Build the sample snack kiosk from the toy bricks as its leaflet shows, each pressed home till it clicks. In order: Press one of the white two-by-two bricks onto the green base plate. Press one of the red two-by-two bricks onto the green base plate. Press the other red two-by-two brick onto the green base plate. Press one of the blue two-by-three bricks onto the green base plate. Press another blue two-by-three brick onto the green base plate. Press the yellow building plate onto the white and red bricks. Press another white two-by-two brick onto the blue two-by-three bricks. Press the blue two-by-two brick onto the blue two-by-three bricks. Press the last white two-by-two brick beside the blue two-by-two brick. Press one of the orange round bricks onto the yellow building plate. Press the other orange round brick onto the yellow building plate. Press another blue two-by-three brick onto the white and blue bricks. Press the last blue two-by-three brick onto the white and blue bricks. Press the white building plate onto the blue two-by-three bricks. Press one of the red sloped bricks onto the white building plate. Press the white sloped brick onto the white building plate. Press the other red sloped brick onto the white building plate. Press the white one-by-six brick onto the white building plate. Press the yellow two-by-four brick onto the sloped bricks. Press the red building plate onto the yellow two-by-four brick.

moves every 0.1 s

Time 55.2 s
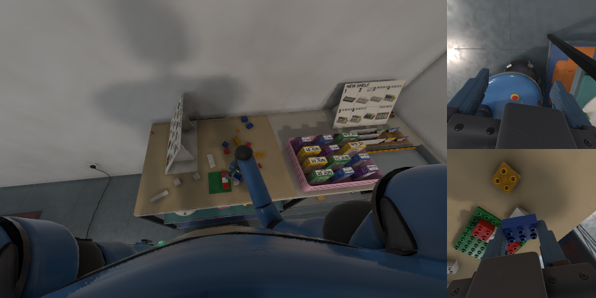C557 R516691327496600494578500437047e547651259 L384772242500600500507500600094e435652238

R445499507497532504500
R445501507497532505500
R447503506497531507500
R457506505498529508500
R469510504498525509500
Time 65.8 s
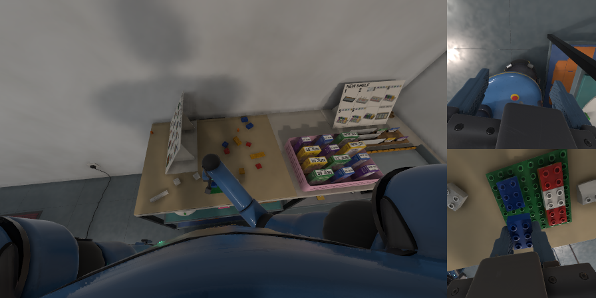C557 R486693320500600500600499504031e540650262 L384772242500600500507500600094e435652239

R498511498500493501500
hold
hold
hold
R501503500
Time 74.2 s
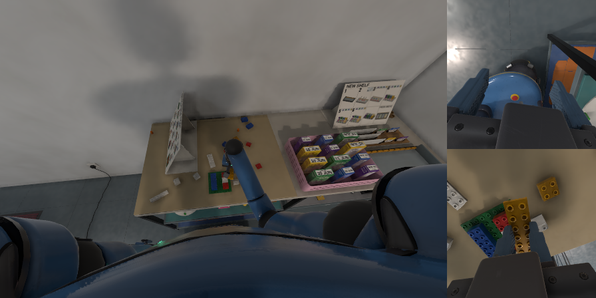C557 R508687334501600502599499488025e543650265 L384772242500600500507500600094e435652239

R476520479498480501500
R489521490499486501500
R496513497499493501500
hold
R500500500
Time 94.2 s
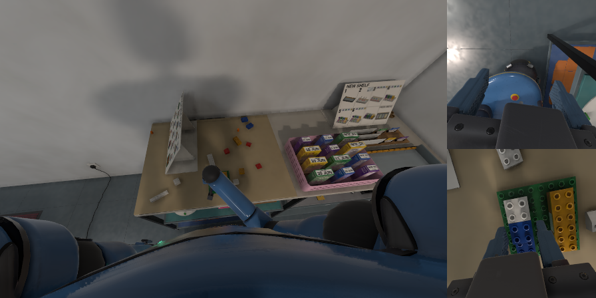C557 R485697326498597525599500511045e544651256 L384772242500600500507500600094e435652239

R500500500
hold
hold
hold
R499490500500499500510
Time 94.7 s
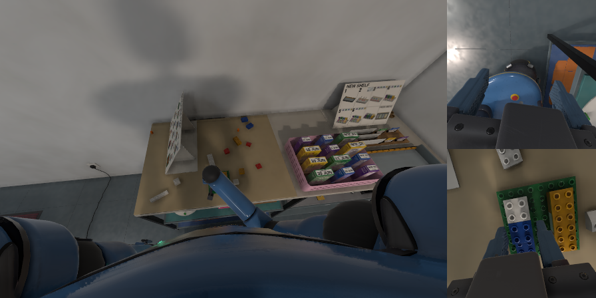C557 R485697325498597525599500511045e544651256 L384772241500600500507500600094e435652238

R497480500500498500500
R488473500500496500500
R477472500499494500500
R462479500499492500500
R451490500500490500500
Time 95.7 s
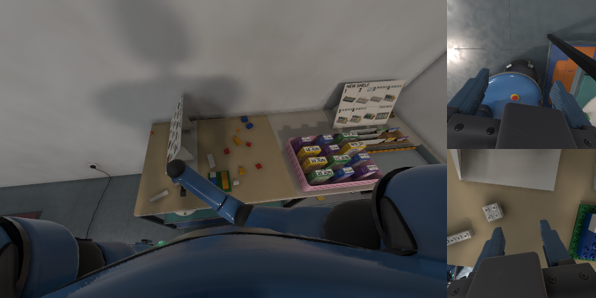C557 R445687325490597524591500541055e519644270 L384772242500600500507500600094e435652239

R458520501500491501500
R473522501500493501500
R487520501500495500500
R497512501
R500504500500499501500
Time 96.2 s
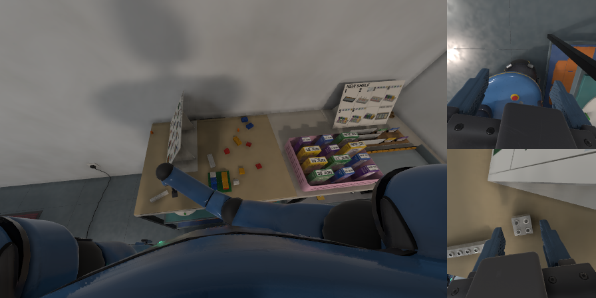C557 R432697326488597522586499551055e510638273 L384772241500600500507500600094e435652238

R501501500
hold
hold
hold
R500507500
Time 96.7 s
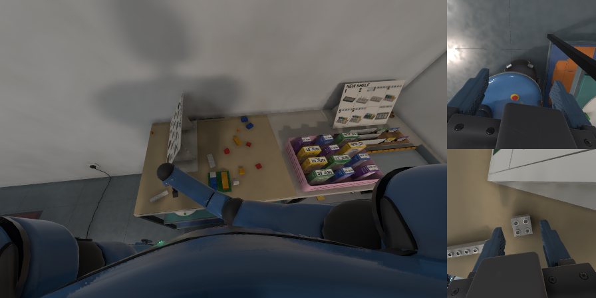C557 R433697326487597522585500552055e510639273 L384772242500600500507500600094e435652238

R499514501
R499516501
R500513500
R500507500
R500502500
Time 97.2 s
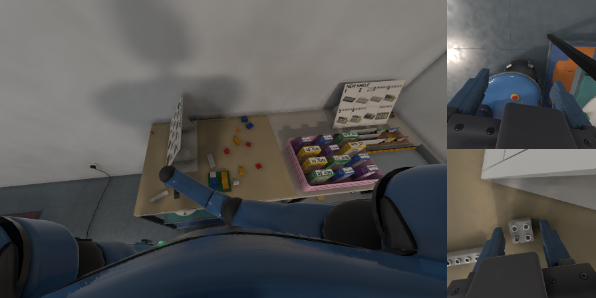C557 R432704326487597522585500552055e509638274 L384772241500600500507500600094e435652238

hold
hold
R500500500500500500465
hold
hold
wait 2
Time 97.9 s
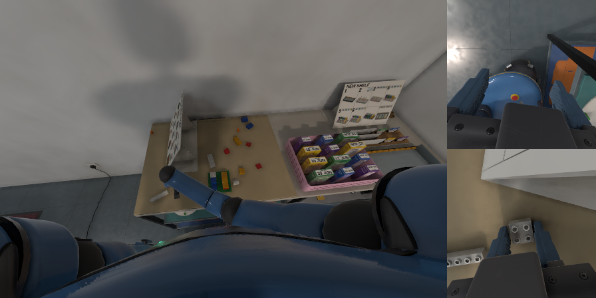C557 R432704326487597522585500552038e509638274 L384772242500600500507500600094e435652238

hold
hold
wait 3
R500491500
R501482499
R504475498500502500500
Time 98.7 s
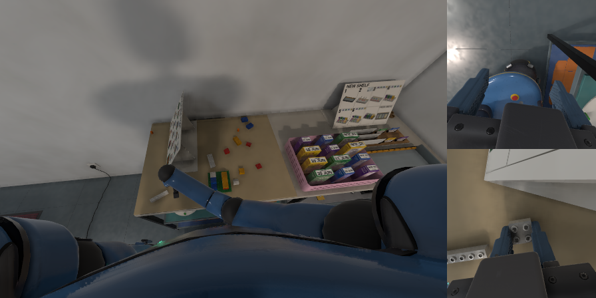C557 R432701326486597522585500552031e510638273 L384772241500600500507500600094e435652238

R509472496501504500500
R522474494501506500500
R536478492501508500500
R546484492500509500500
R550488492500510500500
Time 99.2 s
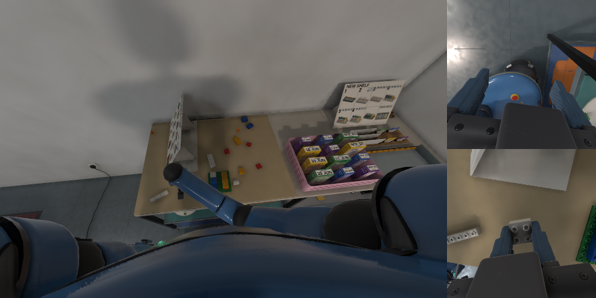C557 R447687323488596525591501541031e521645268 L384772242500600500507500600094e435652239

R551492493499511499500
R551494493499512499500
R551496493500512499500
R551499493500511499500
R547504493499510499500
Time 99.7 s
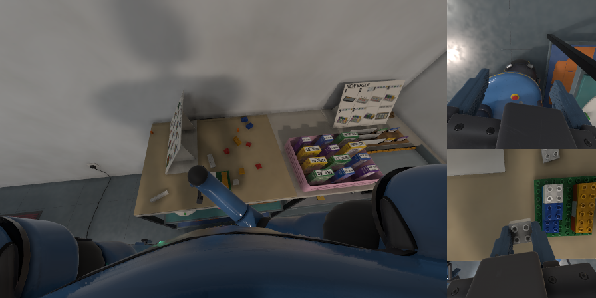C557 R471684319493596526597501523031e540651258 L384772241500600500507500600094e435652238

R539510494499508499500
R526515497500506499500
R513516499500505499500
R504510500
R500503500
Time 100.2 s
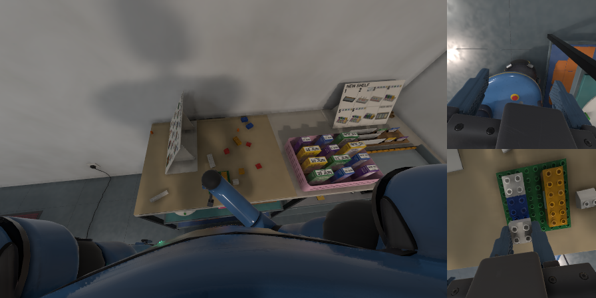C557 R486690317498597526599500511031e548652253 L384772242500600500507500600094e435652238

hold
hold
R501503500
R500506500500500501500
R500508500
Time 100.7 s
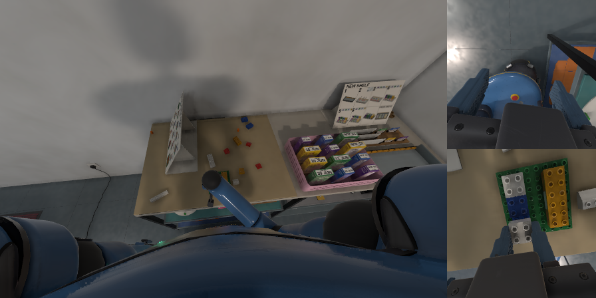C557 R486691317497597526599500511031e548652252 L384772242500600500507500600094e435652239

R500510500
R500509500
R500507501
R500505501
R500503501
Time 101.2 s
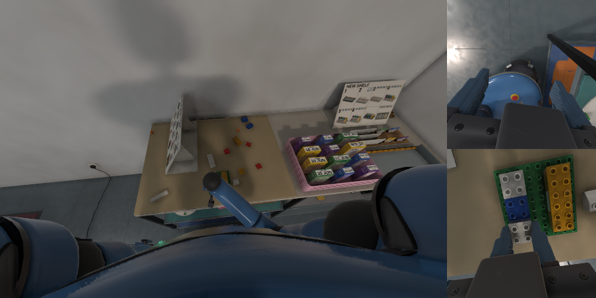C557 R486696317497597526599500511031e549652252 L384772242500600500507500600094e435652238

R501503501
R500503500
R500504500
R500506500499500499500
R500508500
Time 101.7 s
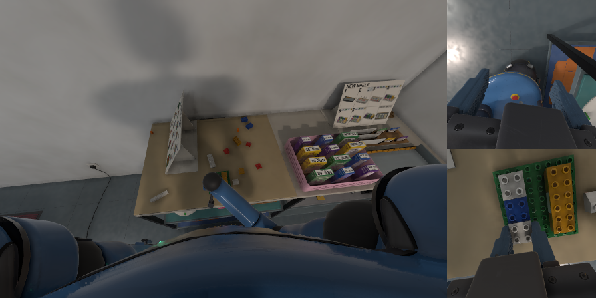C557 R486697318497597526599500511031e548652252 L384772242500600500507500600094e435652239

R500510500
hold
hold
R500504500499500500514
R500501500500500500500
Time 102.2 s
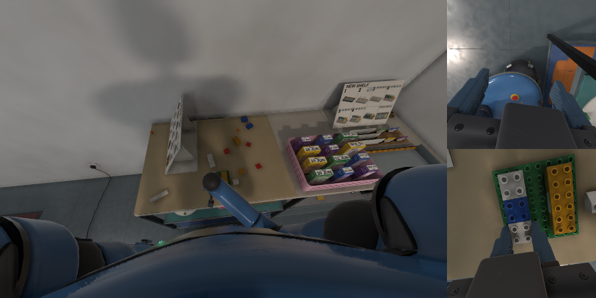C557 R486698318497597526599500511031e548652253 L384772242500600500507500600094e435652239

R500500500
hold
hold
hold
hold
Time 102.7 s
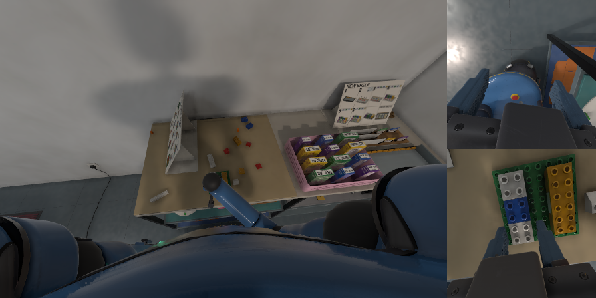C557 R486698318497597526599500511045e548652252 L384772242500600500507500600094e435652239

R500499500
hold
hold
hold
R500491499500501500496
R501480500499503501500
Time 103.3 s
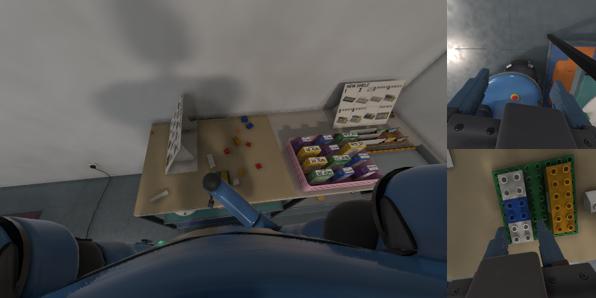C557 R486697317498597526599500511045e548652252 L384772242500600500507500600094e435652238

R504468501498507502500
R510462501497512502500
R519468502497517503500
R529477503497522505500
R539484503498527506500
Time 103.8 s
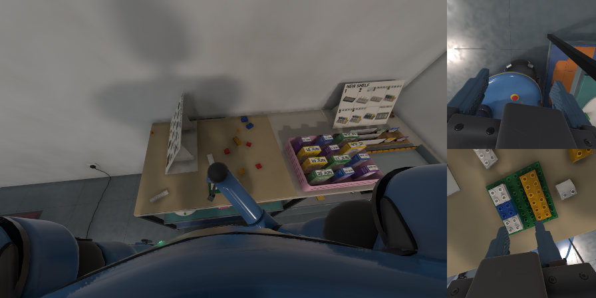C557 R492681318497597522599505489041e548652253 L384772241500600500507500600094e435652238

R545487504499530507500
R546491504500530507500
R542495504501528506500
R532500503502521504500
R521503502502514502500
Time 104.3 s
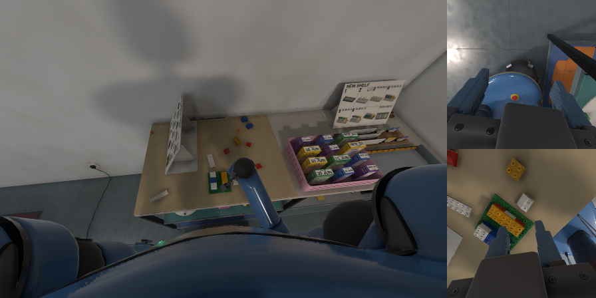C557 R516675320496597524577518439041e555652243 L384772242500600500507500600094e435652239

R510503502501507501500
R503501501
hold
R500500500
B500500501
B499504508
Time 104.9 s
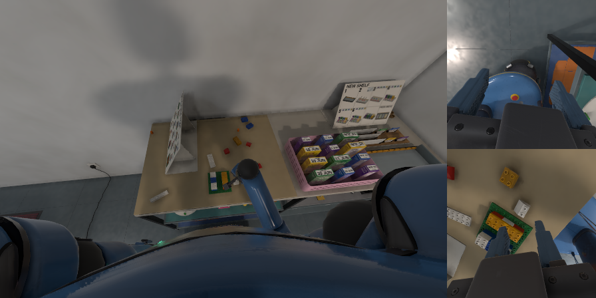C557 R519676321497597525573519434041e555651242 L384772242500600500507500600094e435652238

B496512520
B492520534
B489527547
B487533558
B485538566
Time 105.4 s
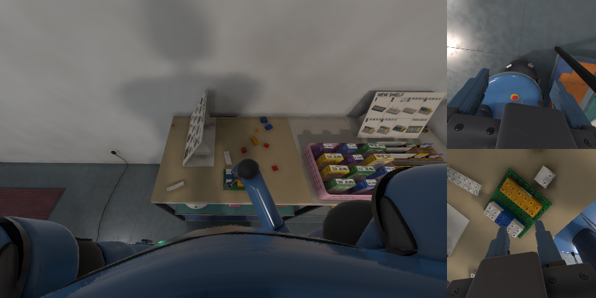C557 R519676320497597525573519434041e555651241 L384772241500600500507500600094e435651238

B484540570
B483540572
B483539570
B485537567
B487532558
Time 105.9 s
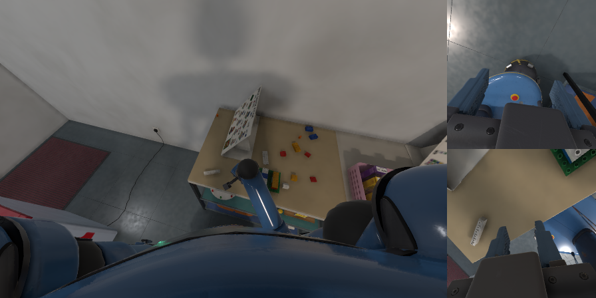C557 R519676321497597525573519434041e556651242 L384772242500600500507500600094e435652239

B489527548
B492520536
B496512522
B500505510
B504503510
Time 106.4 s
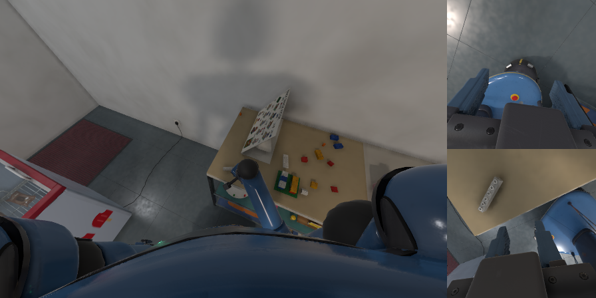C557 R519676321498597525573519434041e557652243 L385772242501600500507500600094e436652239

B510506522
B516512537
B520517550
B523521560
B526523567
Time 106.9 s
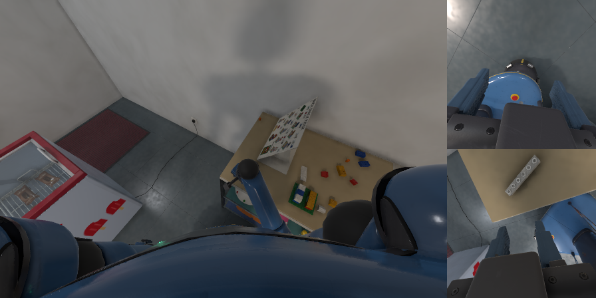C557 R519676321497597525573519434041e555651241 L384772241500600500507500600094e435652238

B528525571
B528524571
B526523569
B524521564
B521518555
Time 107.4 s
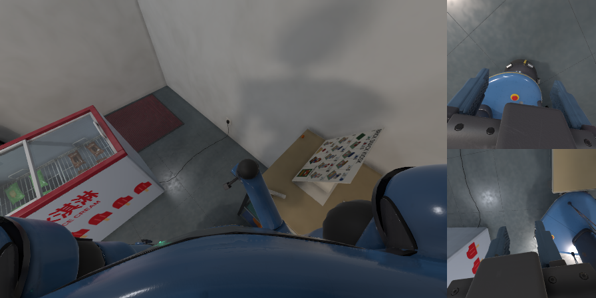C557 R519676320497597525573519434041e555651241 L384772241500600500507500600094e435651238

B517514543
B512510530
B507505516
hold
hold
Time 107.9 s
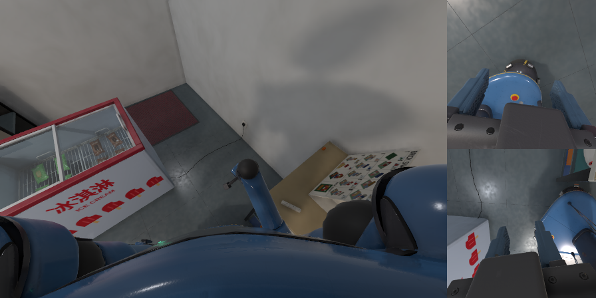C557 R519676320497597525573519434041e556651241 L385772241500600500507500600094e436651238

hold
hold
hold
hold
hold
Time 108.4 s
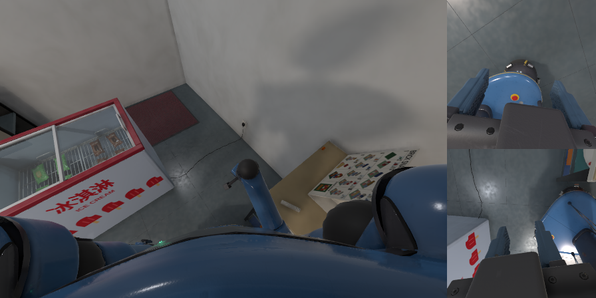C557 R519676321497597525573519434041e556651241 L384772241500600500507500600094e435652238

hold
hold
R500502500 L500502500e500502500
R500508500e500508500 L500508500e500508500
R500516500e500516500 L500516500e500516500
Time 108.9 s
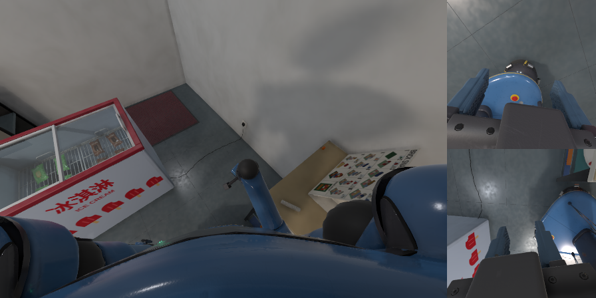C557 R519677321497597525573519434041e555651242 L384772242500600500507500600094e435651239

R500522500e501520499 L500523500e497520500
R500527500e501521498 L500527500e491520501
R500524500e501520499 L500523500e495520500
R500519500e500520500 L499519500e501520500
R500518500e500520500 L500519500e502521500
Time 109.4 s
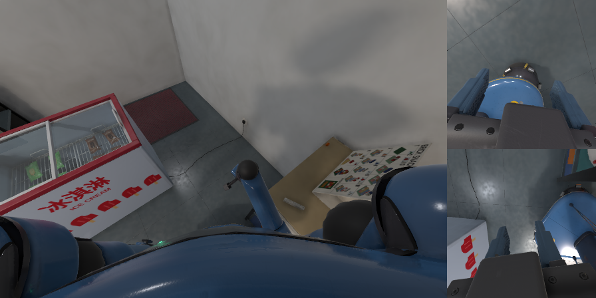C557 R519678321497597525573519434041e556651241 L384773242500600500507500600094e433651239

R500520500e500520500 L500520500e500520500
R500520500e500520500 L500520500e500520500
R500518500e500520500 L500518500e503521500
R500514499e499521502 L500514500e510522499
Re499513502 Le509513500
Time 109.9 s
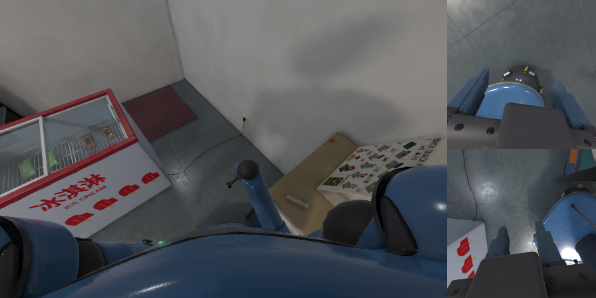C557 R519677320497597525573519434041e556651241 L384772242500600500507500600094e434651239

hold
R500500501
L500501500
hold
R501500500
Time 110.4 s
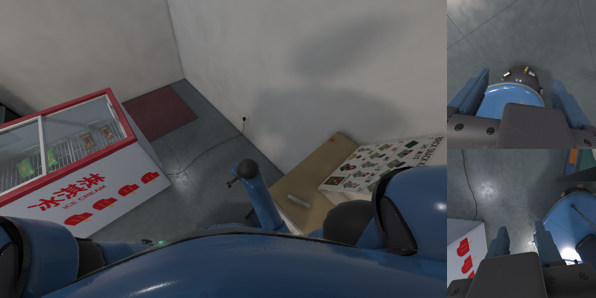C557 R519676321497597525573519434041e555651242 L384772242500600500507500600094e435652239

R507499506500503500500
R516498513500507500500
R528497523499513499500
R540497531498519499500
R548498536498523500500
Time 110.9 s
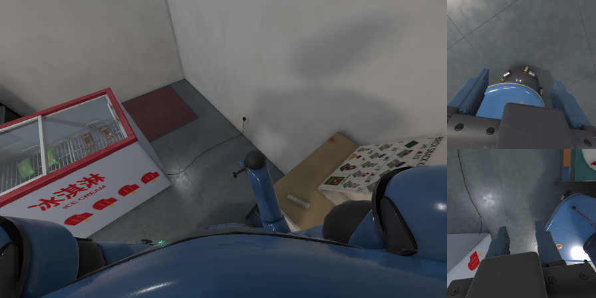C557 R531675330502597523559518421041e552652248 L384772242500600500507500600094e435652239

R553500536497526501500
R555501535497529502500
R556501533497530503500
R556500531497530504500
R557499530497530505500
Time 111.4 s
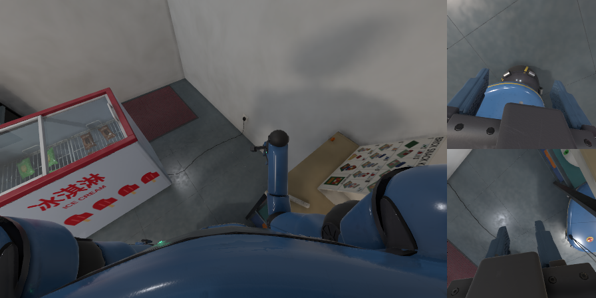C557 R560675348506599514510514401041e552650267 L384772242500600500507500600094e435652238

R557498529498530505500
R558497529499531506500
R558497528500531506500
R558496526501531506500
R558495526502531507500
